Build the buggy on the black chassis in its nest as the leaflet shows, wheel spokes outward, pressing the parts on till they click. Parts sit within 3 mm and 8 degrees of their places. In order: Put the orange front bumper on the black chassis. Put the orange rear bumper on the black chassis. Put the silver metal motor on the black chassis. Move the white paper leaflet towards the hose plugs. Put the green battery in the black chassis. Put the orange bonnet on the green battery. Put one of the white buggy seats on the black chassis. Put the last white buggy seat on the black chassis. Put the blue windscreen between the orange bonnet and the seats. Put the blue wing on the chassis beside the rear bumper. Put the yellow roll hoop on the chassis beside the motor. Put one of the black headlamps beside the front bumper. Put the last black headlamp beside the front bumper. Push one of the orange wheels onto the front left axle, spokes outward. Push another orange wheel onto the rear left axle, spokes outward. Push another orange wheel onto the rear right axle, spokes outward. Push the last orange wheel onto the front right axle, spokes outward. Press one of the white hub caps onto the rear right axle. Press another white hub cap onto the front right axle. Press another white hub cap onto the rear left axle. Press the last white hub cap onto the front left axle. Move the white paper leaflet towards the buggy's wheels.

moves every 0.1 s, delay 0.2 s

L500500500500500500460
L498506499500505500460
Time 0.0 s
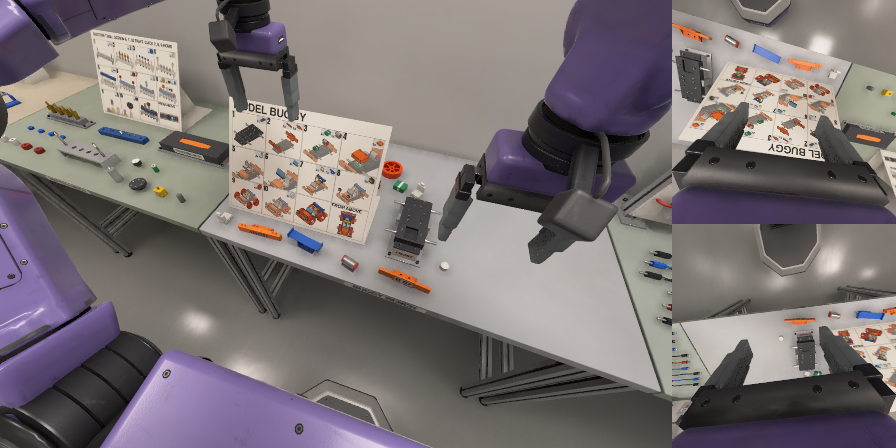C552 R546563297500600500405500530094e607520241 L468560367500600500405500530094e417520302

L494517497500513500460
L488534495500525500485
L482550492500537500500
L478563491500546500500e456543508
L476570489500550500500e456551507
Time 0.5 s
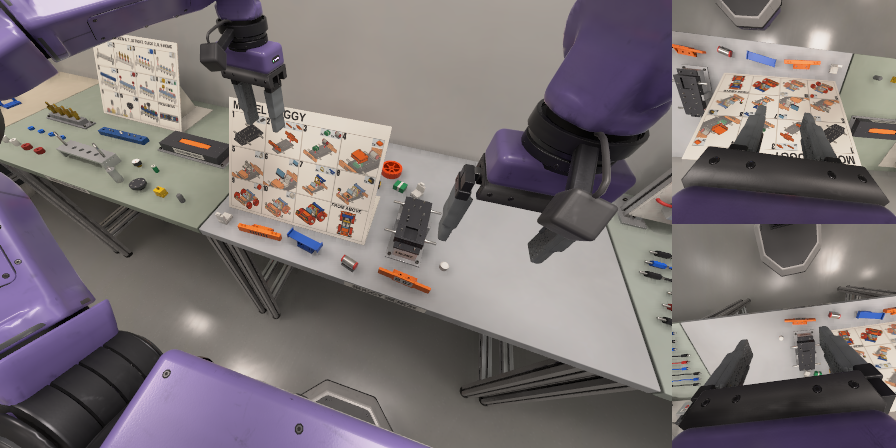C552 R546563297500600500405500530094e607520241 L464573365500600500420500560049e409525303

L476572489500551500500
L476572489500551500500
L477572489500551500500
L478572489500549500500
L480568490500543500500
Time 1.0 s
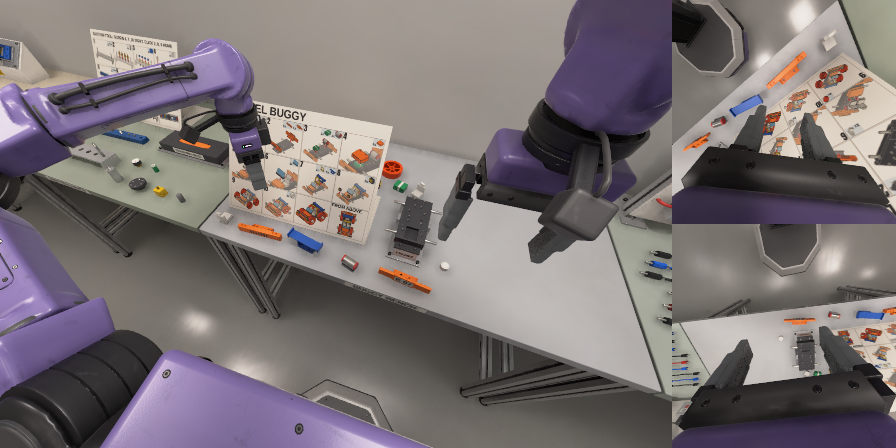C552 R546563297500600500405500530094e607520241 L454602361500600500480500598049e392547304

L483560492500536500500
L489548495500524500500
L495536497500513500500
L499523499e499508501
Le499507501
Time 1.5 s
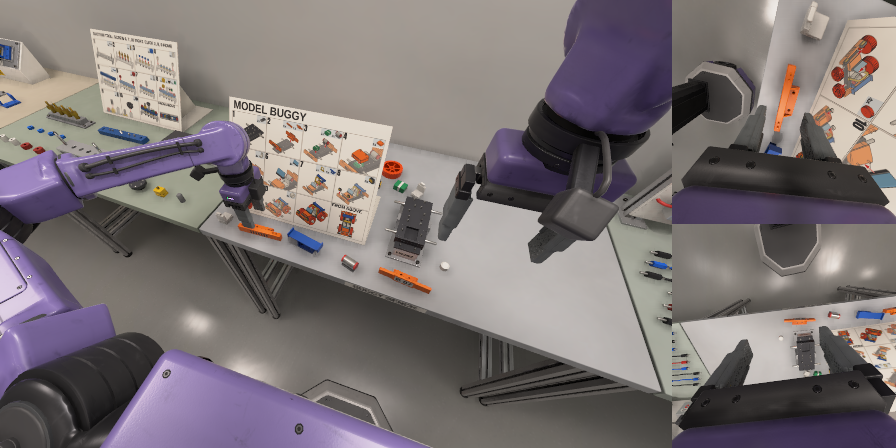C552 R546563297500600500405500530094e607520241 L448629357500600500530500595049e386559302

L500503500
hold
hold
L500501500500500500478
L500505500
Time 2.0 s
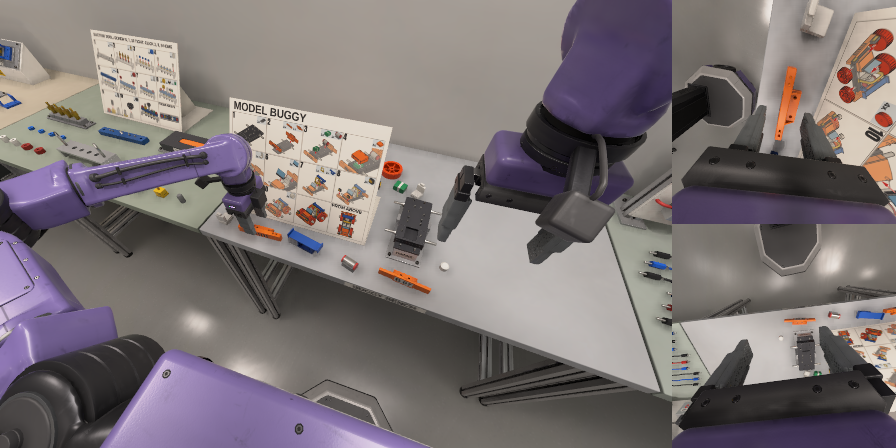C552 R546564297500600500405500530094e607520241 L448631357500600500530500595048e386562302

L500511500
L500518500
L500521500
L500519500
L500515500
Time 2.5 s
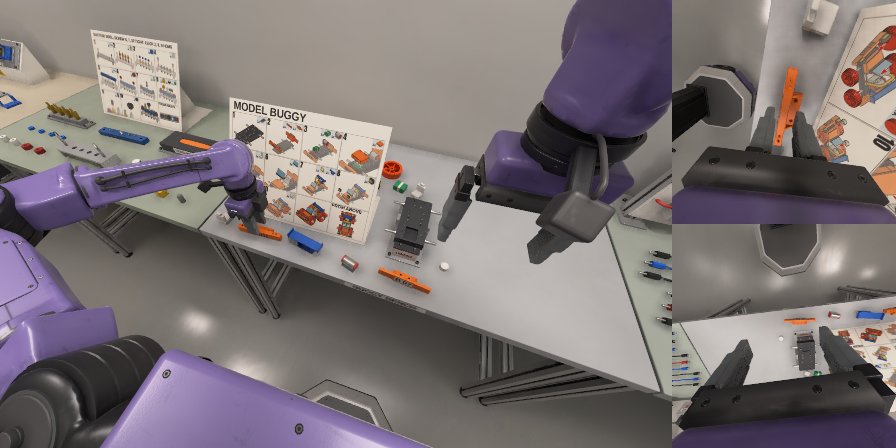C552 R546564297500600500405500530094e607520241 L447638357500600500530500595027e386562303

hold
L500504500500500500473
hold
hold
hold
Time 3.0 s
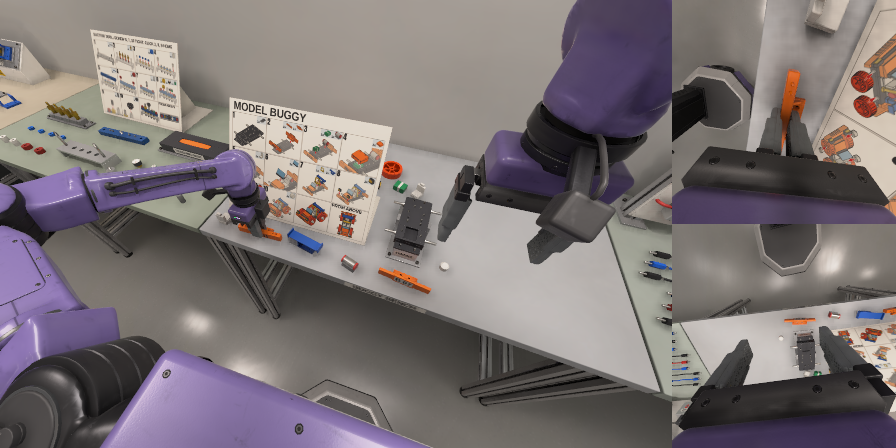C552 R546564297500600500405500530094e607520241 L447640358500600500530500595012e387563304

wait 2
L500488500
L501474500
L507455499
L517445496
L538450491
L558464486500501501500e530472523
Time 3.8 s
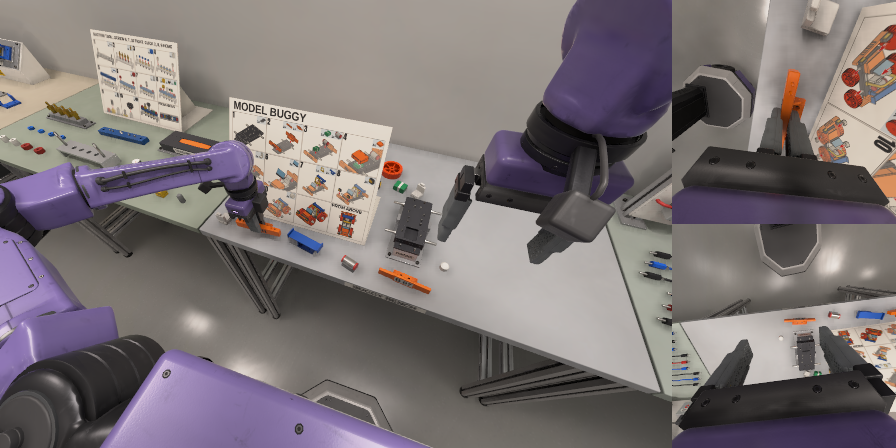C552 R546564297500600500405500530094e607520241 L449630357501600500530500595012e387560303

L573478483500502501500e542471531
L578486482500502500500
L580490481499502499500
L580492481500502498500e560479527
L580494481500502498500
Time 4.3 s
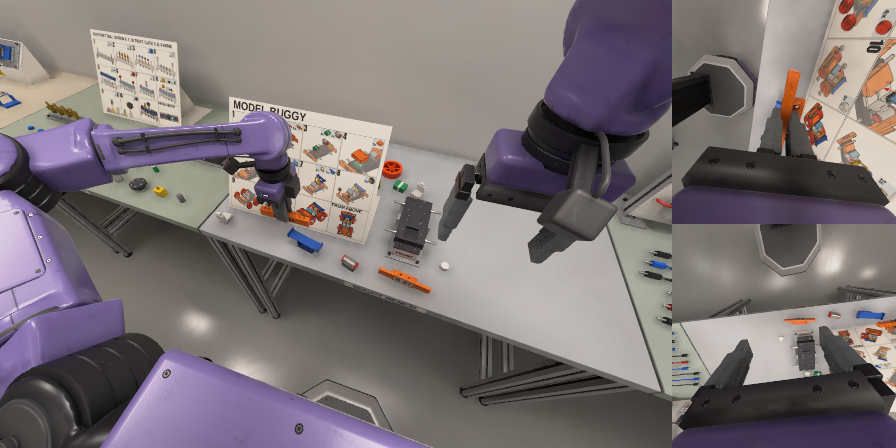C552 R546563297500600500405500530094e607520241 L476616351499600500532500595012e405546315

L580496481500502499500
L580498482500502499500e570491515
L580500481500502499500e571496510
L580502481500502498500e571502506
L577506482e570506501
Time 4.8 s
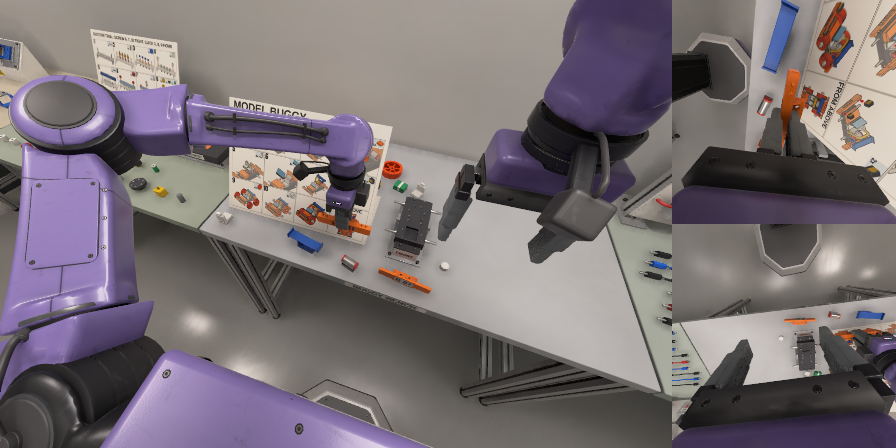C552 R546563297500600500405500530094e607520241 L511614343499600500534501594012e436540323

L566514484e561513499
L550522488501501499500
L529527493
L512526498
L502518500
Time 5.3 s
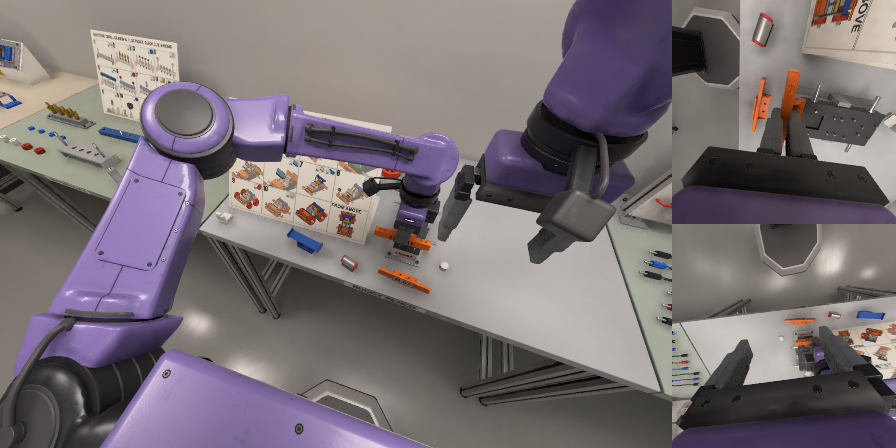C552 R546563297500600500405500530094e607520241 L540620336499600500536501593012e461545323

hold
hold
hold
L500501501
L500503502
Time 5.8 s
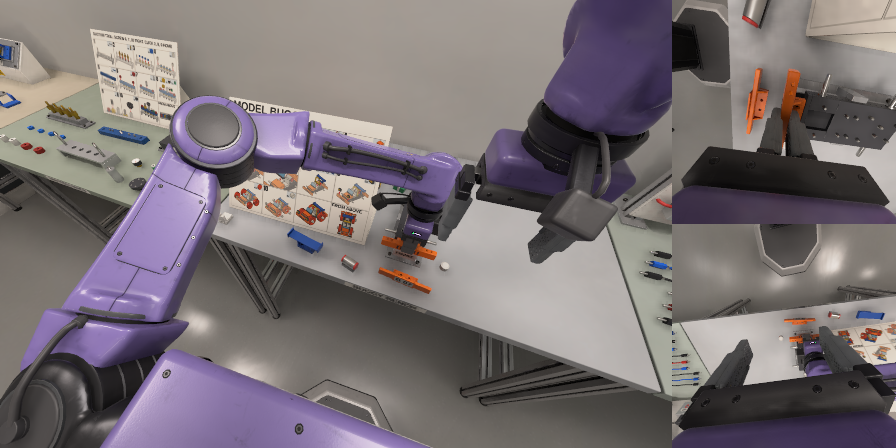C552 R546563297500600500405500530094e607520241 L542626335500600500537500593012e462547323

L499505502
L500505500
L500506500
L500507499
L500509500
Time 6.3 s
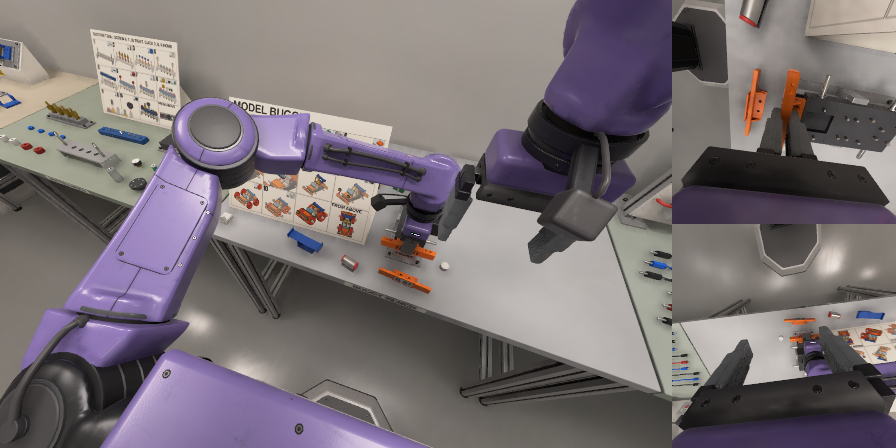C552 R546563297500600500405500530094e607520241 L542627336500600500537500593012e463548324

L500509500
L500511500
L500513500
L500513500
L500512500
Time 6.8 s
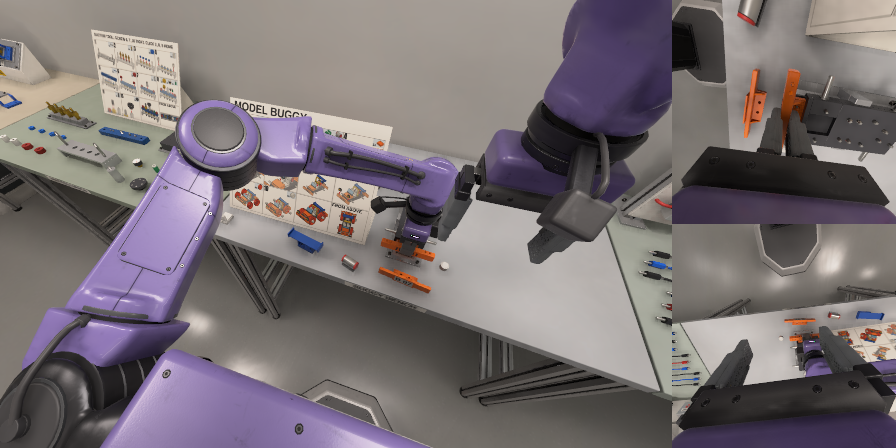C552 R546563297500600500405500530094e608520242 L542629336501600501536499593012e463548325

L500508500
L500504500
L500502500e498504502
L500500500e498504502
Le498502501
hold
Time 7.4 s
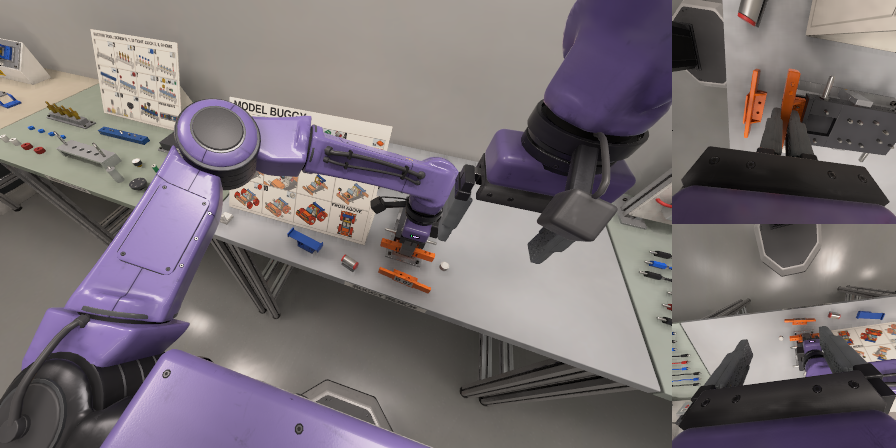C552 R546563297500600500405500530094e607520241 L542628336500600500536500593012e462549324

hold
L500500500500500499510
L500500500500500499508
hold
hold
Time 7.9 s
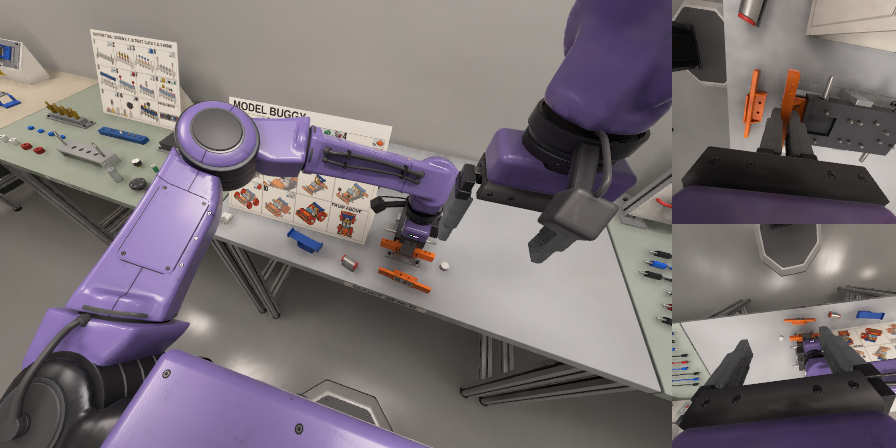C552 R546563297500600500405500530094e607520241 L542628336501600500537500593020e462549324

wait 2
R499509504502508499460 L500488500
R498520510503518498460 L497476501
R496537517506532497471 L484465506
R495548523507543495500 L467463512
R494558526508550493500 L448468520e449485502
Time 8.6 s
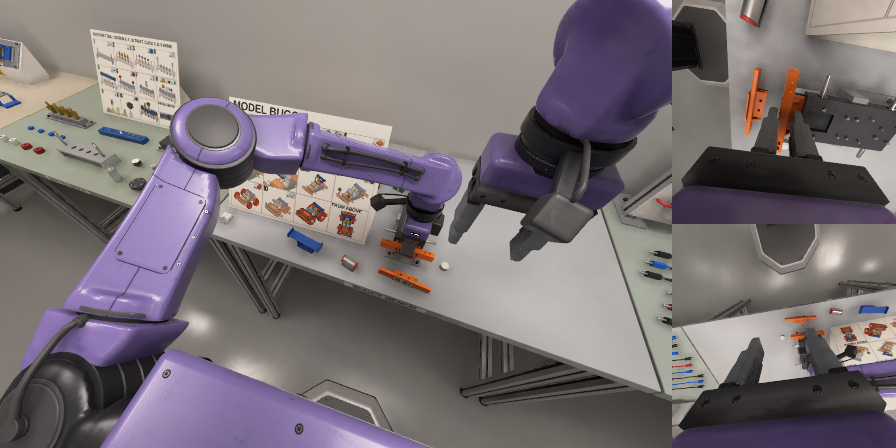C552 R545568299502600502410500543047e607521243 L541623336501600500537500593020e460545323

R493562528508554492500 L435476524e439491502
R494564528507555490500 L427484527e434497499
R495565527505556489500 L425487527e434499494
R495567525503555489500 L425489527e436504491
R495568523502554489500 L425490527e439507487
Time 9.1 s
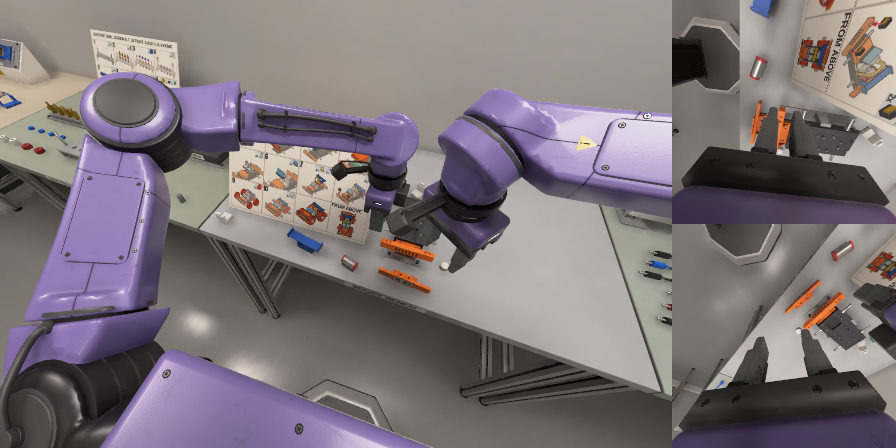C552 R543594311518598505467501594048e596522260 L517611345502600500536499593020e433540323

R495565520500547490500 L425491527e443510484
R496558516499538492500 L426492526e448511482
R497546510500524495500 L433493524e457512483
R499534504 L442494520e466512485
R500519501501503500500 L456496515
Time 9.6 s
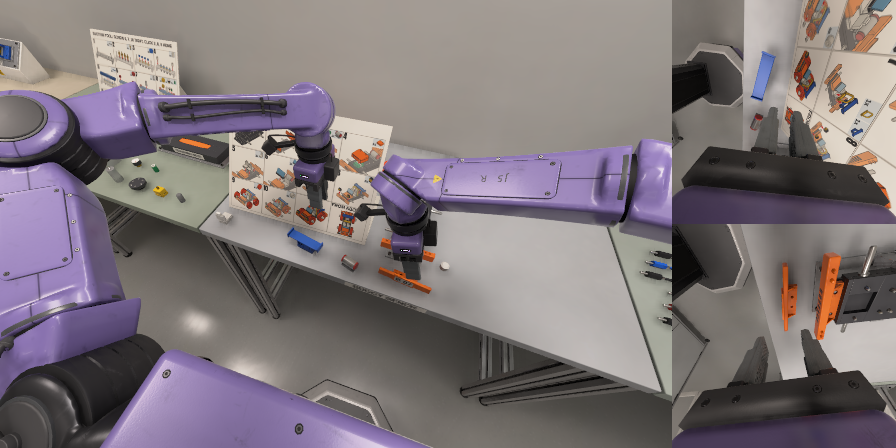C552 R541624320531594485541501591048e581535280 L481607358502600500536499593020e408545316

R501508500 L468496511
L482498506
L492500503
hold
L500500500500500501500
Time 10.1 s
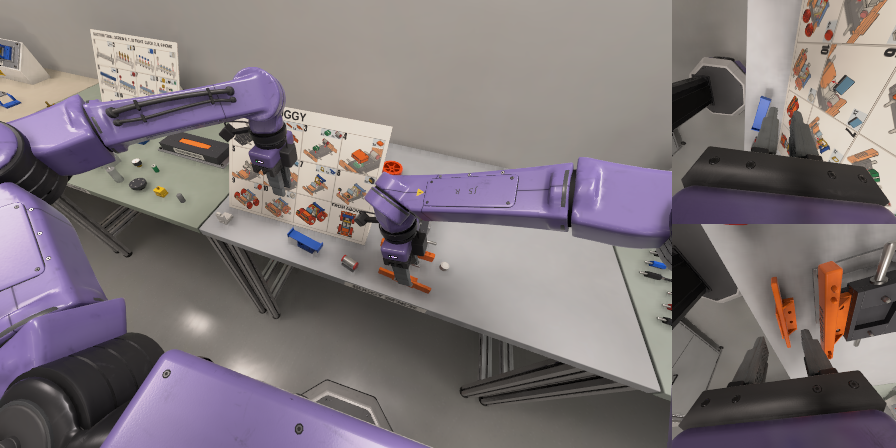C552 R541629321531594485544500590048e581538282 L468605363502600500537499593020e400548312

L500500500
R500501499500500500478
R500506500
R500512500
R500519500
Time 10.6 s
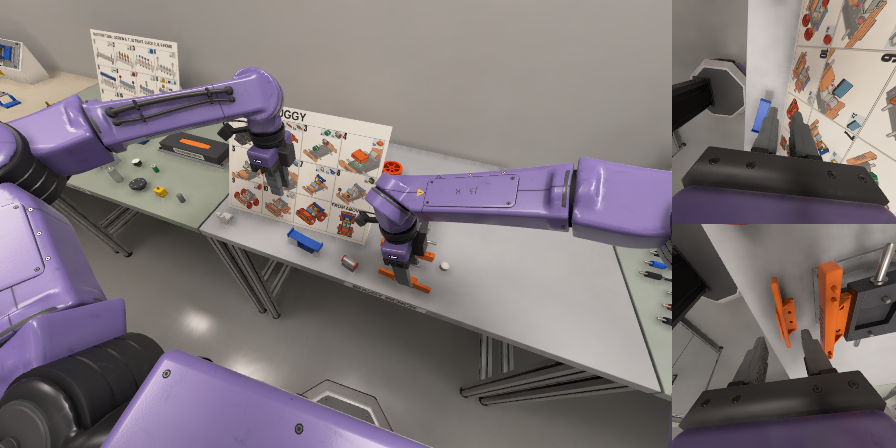C552 R541629321531594485544500590026e581538282 L467605363501600500537500593020e400547312

R500523500
R500521500
R500516500
R500509500
R500504500500500500475
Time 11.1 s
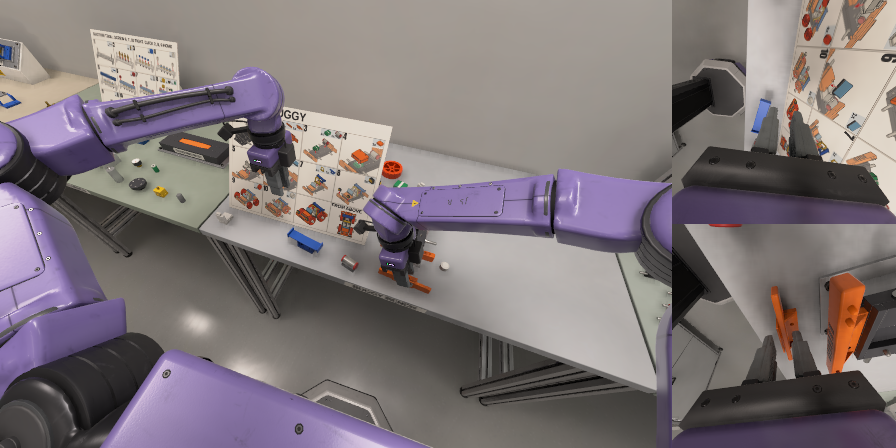C552 R541637321531594485544500590026e580543285 L467605363501600500537500593020e400547312

hold
hold
hold
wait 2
R500487500
R501473500500501500500
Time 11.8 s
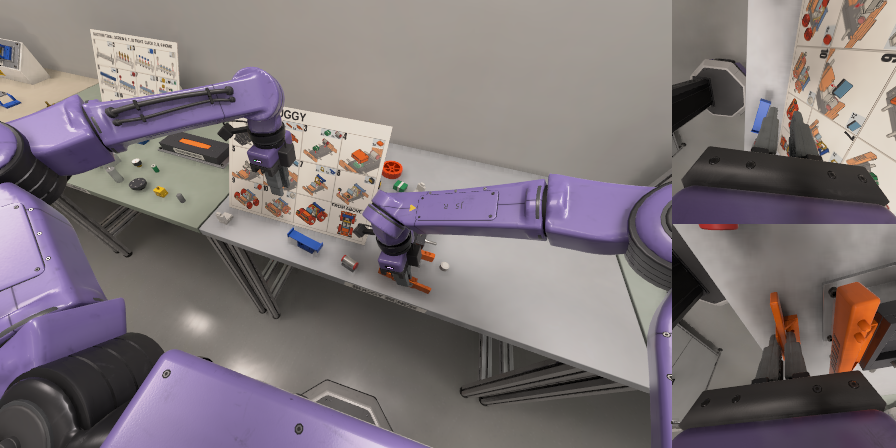C552 R541639321531594485544500590010e580544285 L467605363501600500537500593020e400547312

R501452501500503500500
R502441504500508500500
R505440514500524500500
R509450524499541500500
R510465532499553500500
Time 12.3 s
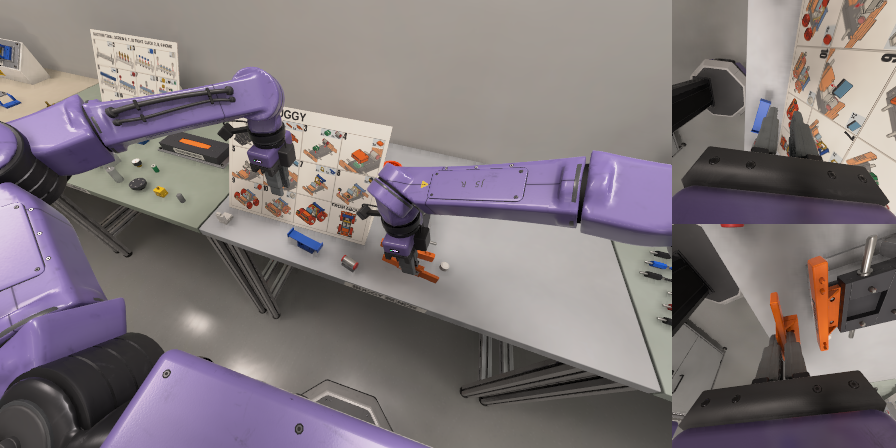C552 R542620323529594482553499585010e582535280 L467605363501600500537500593020e400547312

R511477536499556500500
R510486536500557500500
R510490537500557500500
R510494537500557500500
R511496538500557500500
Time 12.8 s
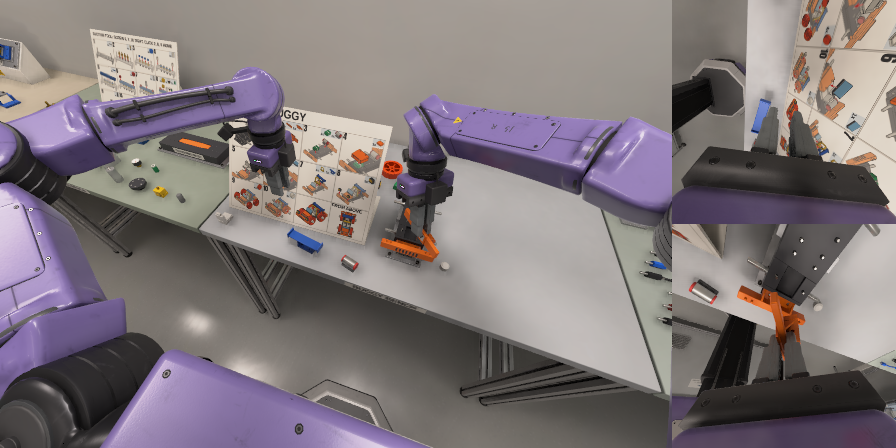C552 R546608340502594465600501506010e580539283 L467605363501600500537500593020e400547312

R511499539500557500500
R511500540500557500500
R511502541501556500500
R511504542501556500500
R512506542501556500500
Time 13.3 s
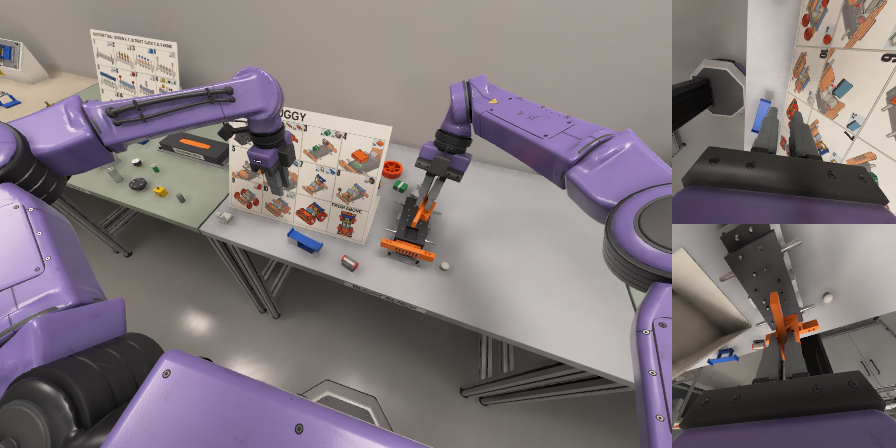C552 R551607357474594476568500427010e579550287 L467605363501600500537500593020e400547312

R513509543501557500500
R514512543501557500500
R514516542501555500500
R512524536501546500500
R509532528501535500500
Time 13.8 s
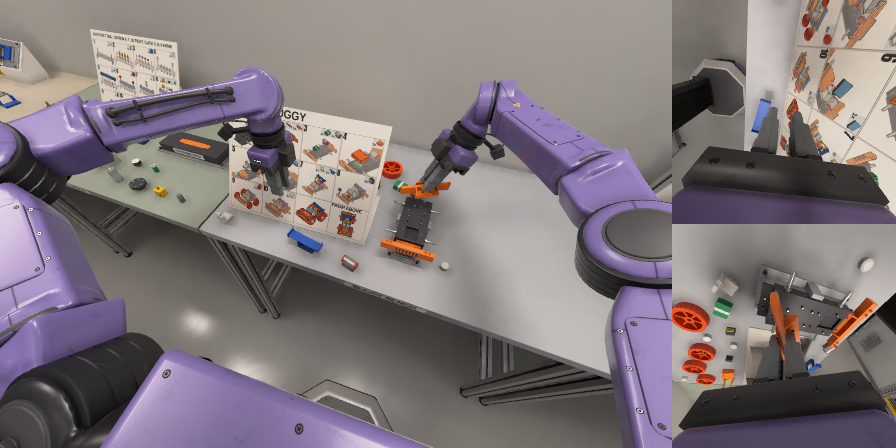C552 R558613376465594504488500401010e579558290 L467605363501600500537500593020e400547312

R505534516501521499500
R502530508
R500518502
R500509500
hold
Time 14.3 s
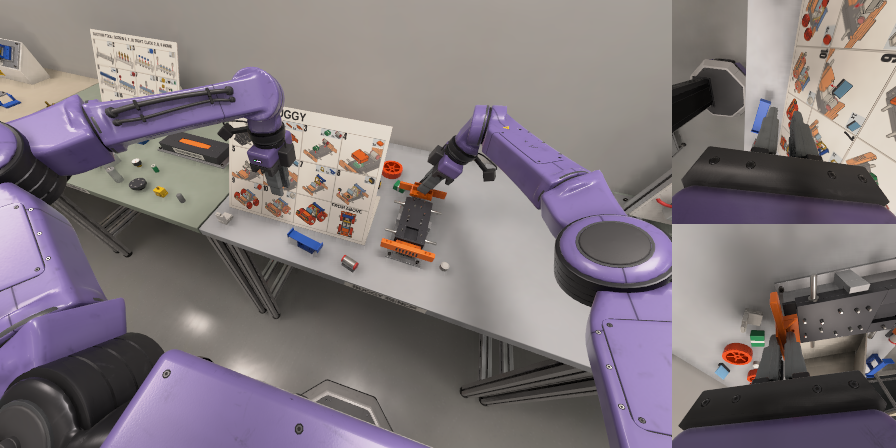C552 R559624382468594513463501407010e579565291 L467605363501600500537500593020e400547312

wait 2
R500501499
R500502499
R501504499
R500505499
R500507500
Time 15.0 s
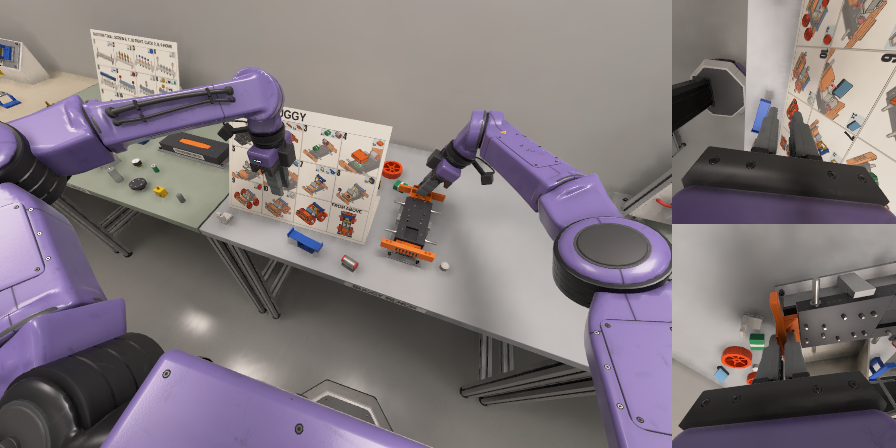C552 R559626382468594514464501407010e579565291 L467605363501600500537500593020e400547312

R500508500
R499508500
R499510500
R498512501
R498513501
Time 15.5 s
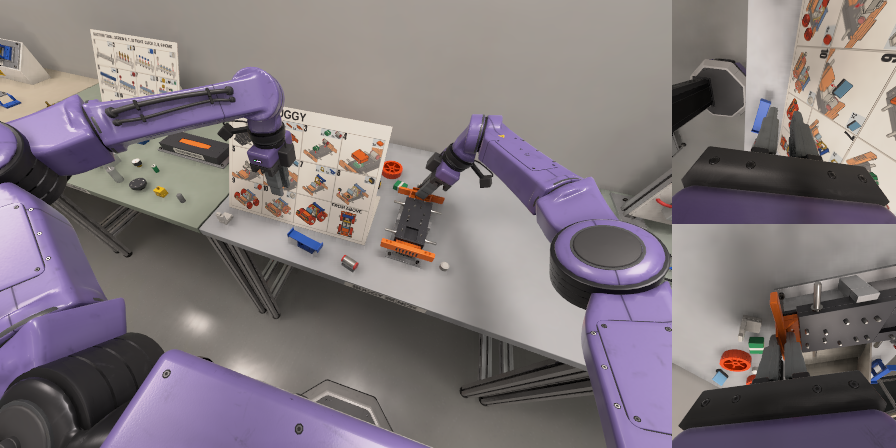C552 R560627382468594513464501407010e579567291 L467605363501600500537500593020e400547312

R498514501
R498512501499500500500
R499508501
R499504500
R500502500
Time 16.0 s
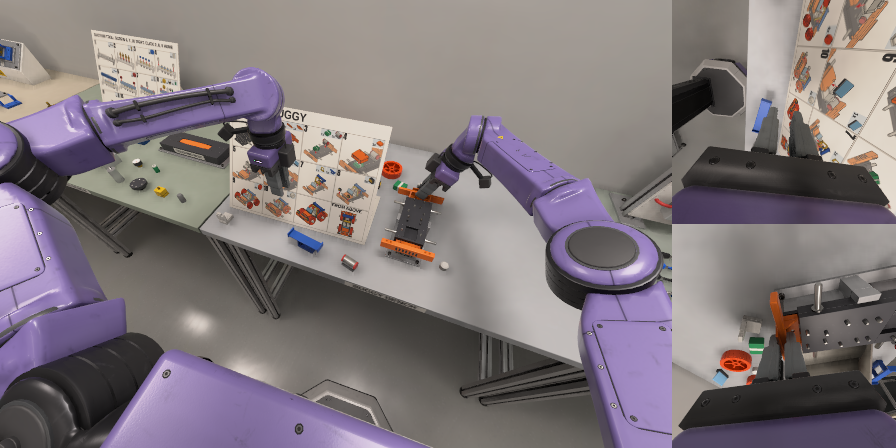C552 R560628382468594514463501407010e578568292 L467605363501600500537500593020e401548313

R500500500
hold
hold
R500500500500500500510
R500500500500500500508
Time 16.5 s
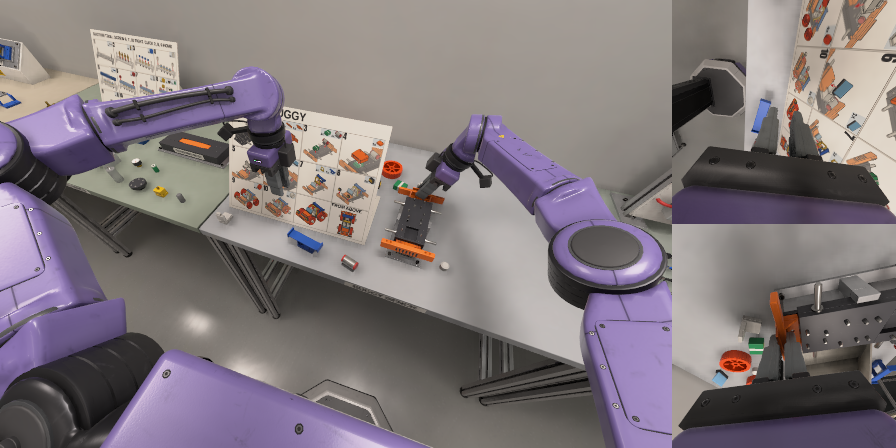C552 R560628382468594513464500407010e579567291 L467605363501600500537500593020e400547312

hold
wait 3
R500487500e498491500
R500475497500499499500
R498464484500493498500
R494464466499485496500
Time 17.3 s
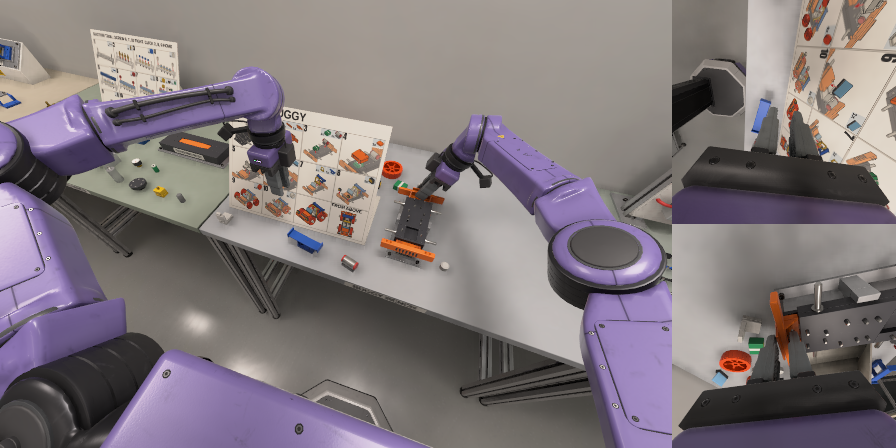C552 R559625381468594513464500407018e579564291 L467605363501600500537500593020e400547312

R482474447498474493500
R468488436498465491540
R455501432498459489540
R449507435500457488540
R444510439501457488522e487474494
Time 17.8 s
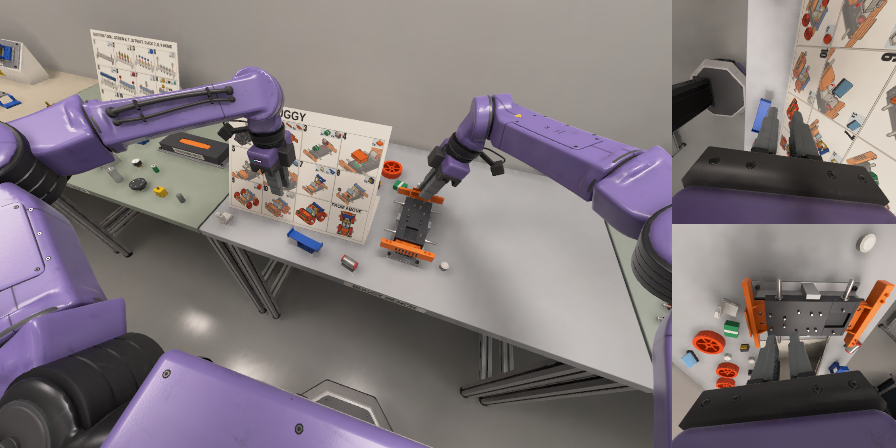C552 R552614363474597503496502400039e590546282 L467605363501600500537500593020e400547312

R442512444503457489500
R439515450504458490500
R438518457505460491500
R440520471505467493500
R446521484504475495500
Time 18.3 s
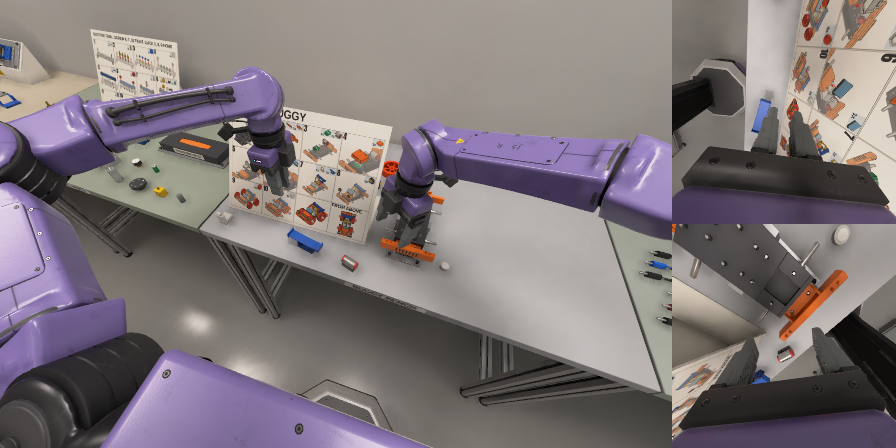C552 R527619338493600496558501419076e581537281 L467605363501600500537500593020e400547312

R463522496502485497500
R481522501
R495515502
hold
R500501500
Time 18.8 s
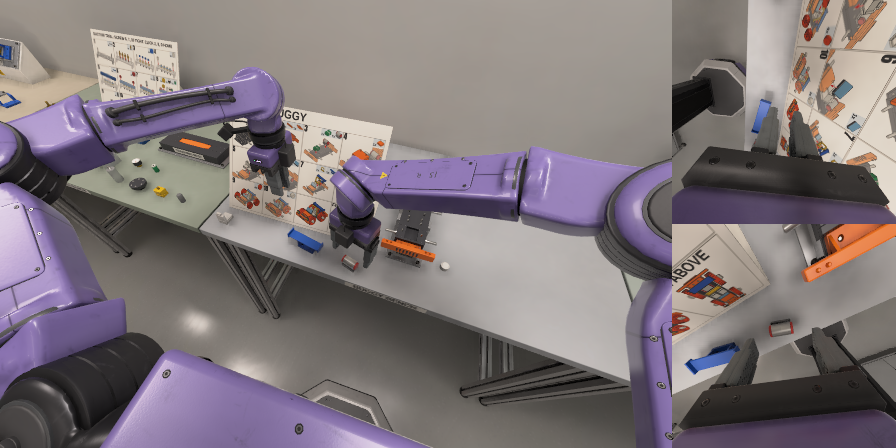C552 R509629333501600499580499440076e569541286 L467605363501600500537500593020e401547312

hold
hold
R500506500500500501478
R500513501
R500520501501501500500
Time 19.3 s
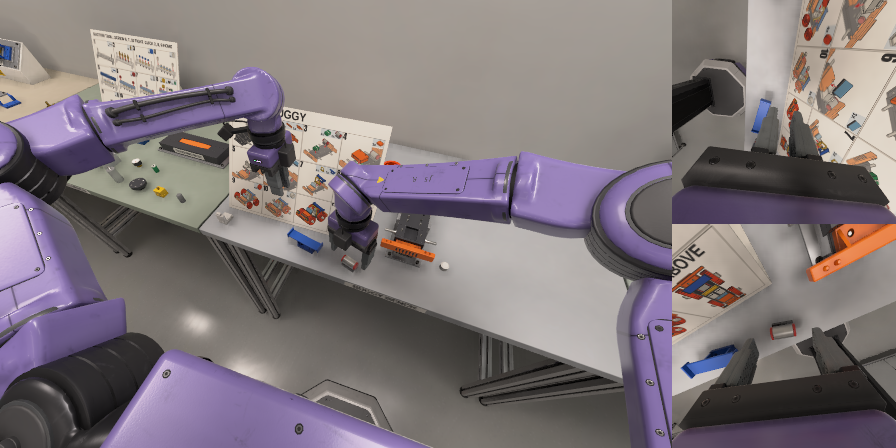C552 R509630333501600500580499439076e569541286 L467605363501600500537500593020e401547312

R500523501
R500521500
R500516500
R500509499
R501504500500500500460
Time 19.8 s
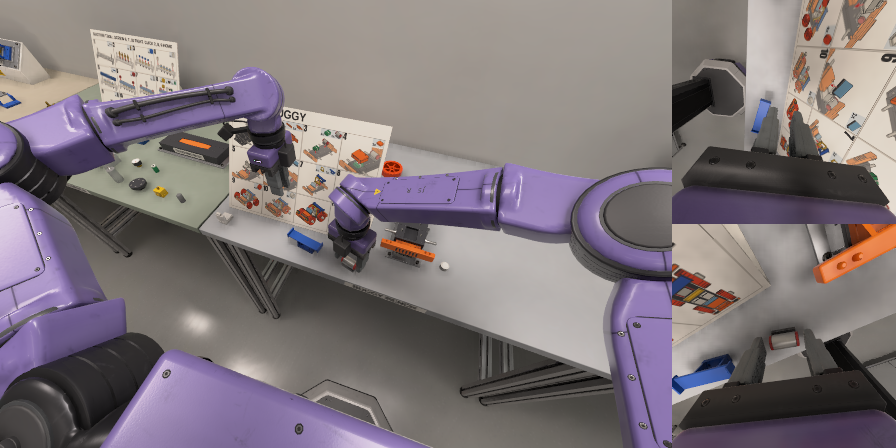C552 R508639333501600500579500439054e568546288 L467605363501600500537500593020e400547312

R500501500500500500460
R500500500500500500460
R500500500500500500490
R500500500500500500490
R500500500500500500490
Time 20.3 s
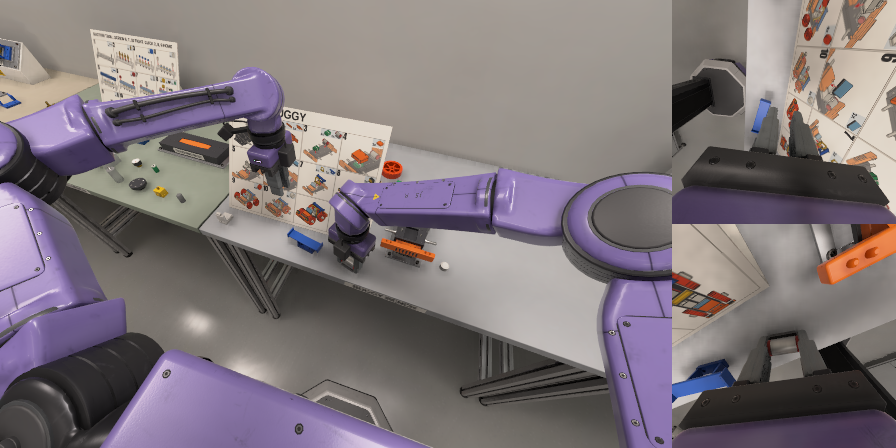C552 R508640333501600500579500439039e568547289 L467605363501600500537500593020e400547312

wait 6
R500490499
R502477500e503486494
R509460503500499500500e509477489
R519449506500497500500e515473485
R532447515500495500500e521476484
R543452524499493500500e523484486
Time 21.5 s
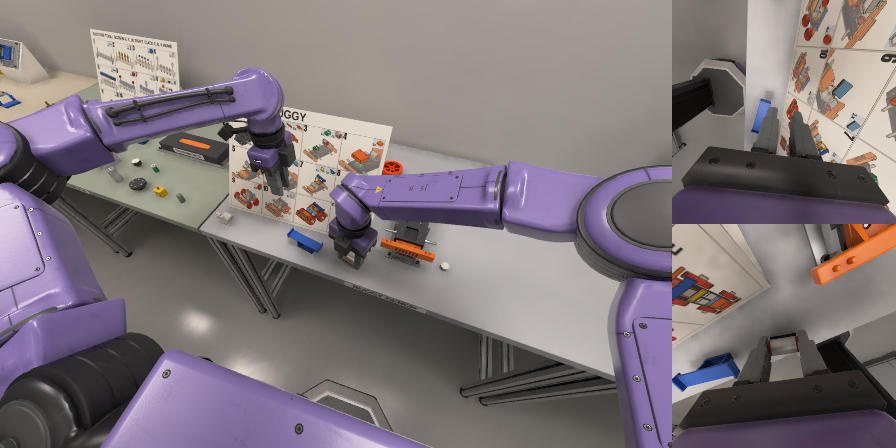C552 R510631334501600501579500439039e571540285 L467605363501600500537500593020e401547312

R552461533499492500500e521492490
R556469539499491500500e517498494
R557478542500490500500
R557485544500490500500
R556495546501490500500
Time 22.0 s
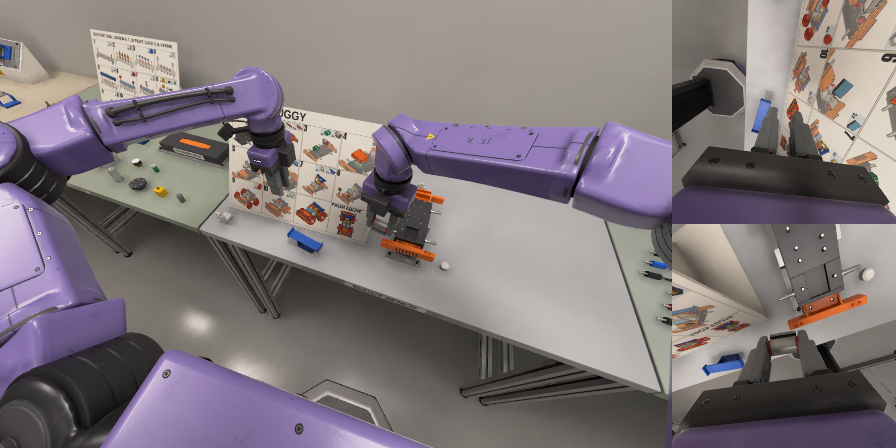C552 R533611348500600500587500451039e580536281 L467605363501600500537500593020e400547312

R552504546501490500500
R540518540501492499500
R526527531501494499500
R513530519
R504526509
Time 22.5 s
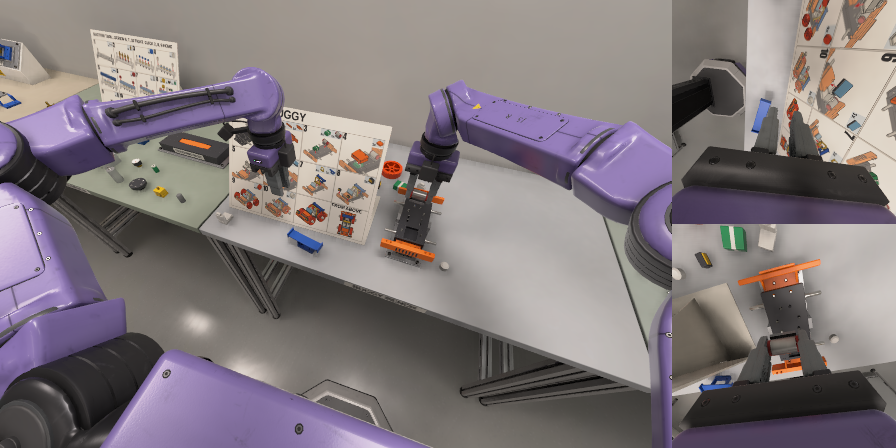C552 R554615366500600499593500463039e578548287 L467605363501600500537500593020e400547312

R500517502
hold
hold
hold
R500501500
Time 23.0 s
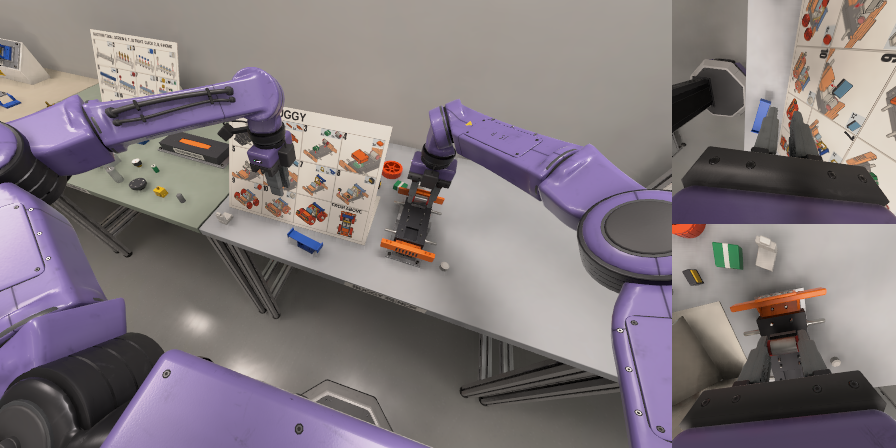C552 R555622369500600500593500464039e577552289 L467605363501600500537500593020e400547312

R500502500
R500504500
R500505499
R500506499
R500508500
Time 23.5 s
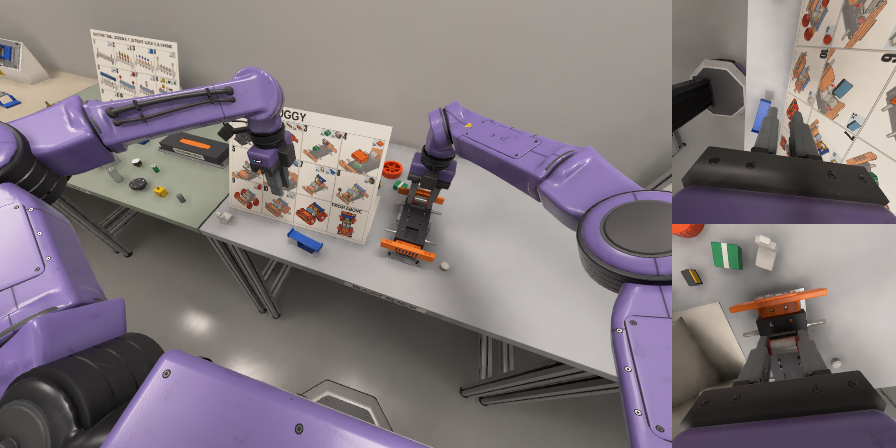C552 R555623369500600500593500464039e577553289 L467605363501600500537500593020e400547312

R500508500
R500509500
R500511500
R500513500
hold
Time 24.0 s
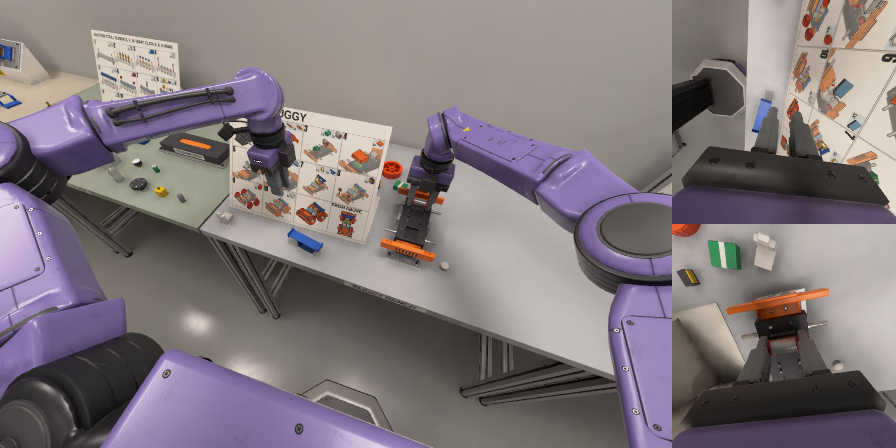C552 R555625369500600501593500463039e578554290 L467605363501600500537500593020e401548313

hold
R500508500
R500504500
R500501500
R500500500
R500499500
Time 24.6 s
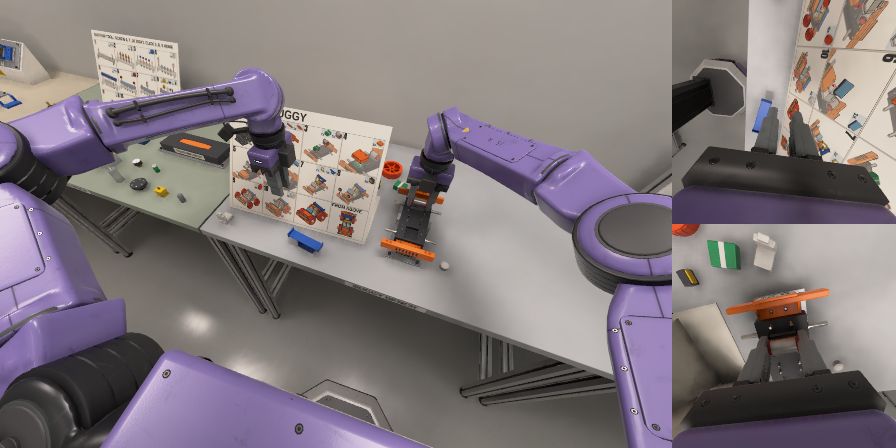C552 R555625369500600501593500463039e578554289 L467605363501600500537500593020e400548313

hold
hold
R500499499499500500510
R500499499499500500508
hold
hold
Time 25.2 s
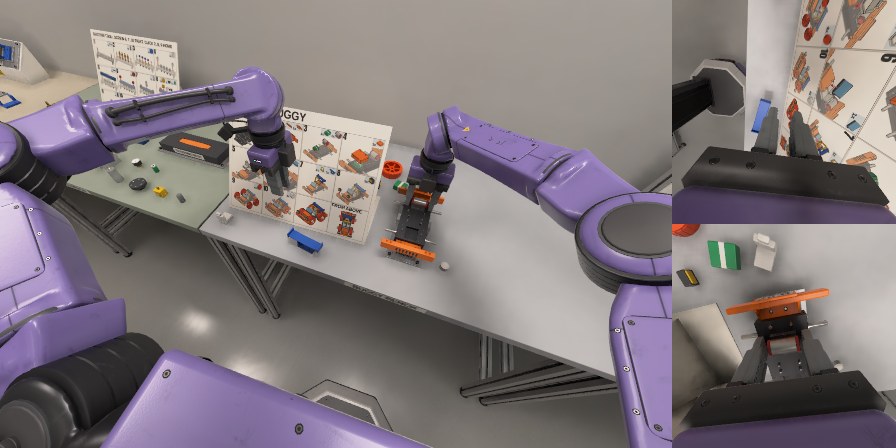C552 R555624369500600500593500464047e577554289 L467605363501600500537500593020e400547312

hold
hold
R500489500 L490502494500495500526
R499477498501499501500 L478506487500488500500
R493462490504494502500 L459511476500479500500
R483455479508486504500 L446514467500472500500
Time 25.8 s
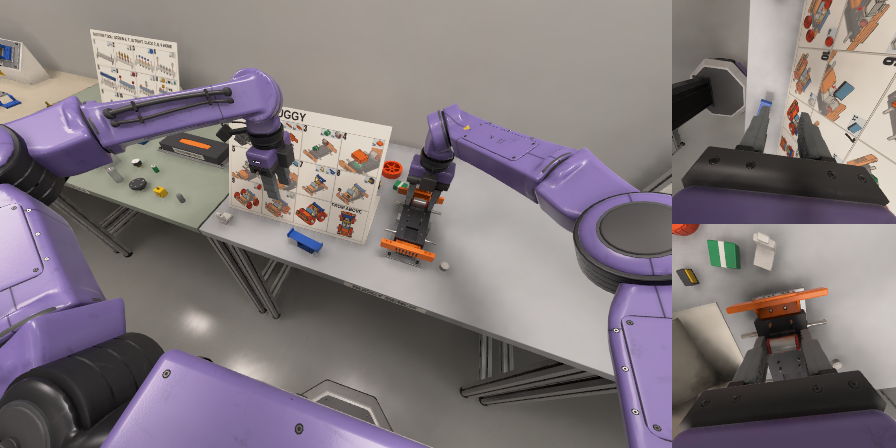C552 R555620368500600501593501464047e577552288 L462607360501600500528500596046e397548310

R464455473513475508500 L436516461500467500500
R446459472517466512489e531471473 L434518459500465500500
R431465475517460516500 L433519459499464501500
R425468478516459518500 L433520459499463501500e474578436
R422470480514459521500 L432520460498463501500
